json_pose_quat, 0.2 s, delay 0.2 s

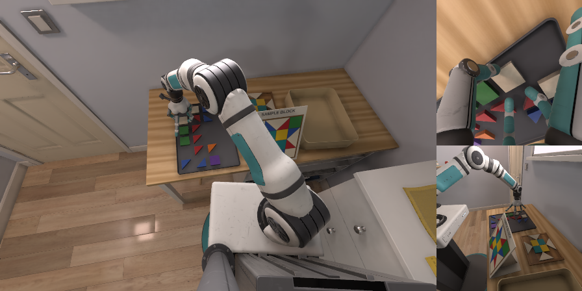R 570 407 40, 0 0 -100, 20 -98 0, 59, tips 0 -37 147, 113 -36 129, 22 30 146, -22 30 146, -112 -36 130. Base. Camera 6 192 818, 46 2 -89, 4 -100 0
{"arm": {"position": [0.570, 0.407, 0.040], "rotation": [0.002, 0.995, 0.098, 0.001], "gripper": 0.059, "thumb": [0.000, -0.037, 0.147], "index": [0.113, -0.036, 0.129], "middle": [0.022, 0.030, 0.146], "ring": [-0.022, 0.030, 0.146], "little": [-0.112, -0.036, 0.130]}, "base": [0.000, 0.000, 0.000]}

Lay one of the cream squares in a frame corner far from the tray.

{"arm": {"position": [0.569, 0.405, 0.035], "rotation": [0.000, 0.995, 0.097, 0.000], "thumb": [0.000, -0.037, 0.146], "index": [0.113, -0.036, 0.130], "ring": [-0.022, 0.031, 0.147], "little": [-0.113, -0.037, 0.129]}}
